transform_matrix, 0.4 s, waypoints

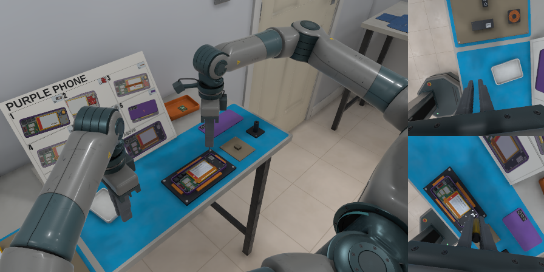R 559 41 928, 0 0 -100, 69 -72 0, 14. L 513 372 940, 0 0 -100, 100 -2 0, 13. Base. Camera 83 537 1545, 53 -53 -66, -70 -71 0
right matrix: 0.723 0.691 -0.001 0.559 0.691 -0.723 0.000 0.041 -0.001 -0.001 -1.000 0.928; gripper: 0.014
left matrix: 0.023 1.000 0.001 0.513 1.000 -0.023 0.000 0.372 0.000 0.001 -1.000 0.940; gripper: 0.013
base: 0.000 0.000 0.000

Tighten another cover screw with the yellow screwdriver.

right matrix: 0.989 0.145 0.003 0.558 0.145 -0.989 -0.002 0.039 0.003 0.002 -1.000 0.921; gripper: 0.000
left matrix: 0.011 1.000 -0.004 0.513 1.000 -0.011 0.001 0.372 0.001 -0.004 -1.000 0.940
base: 0.000 0.000 -0.001
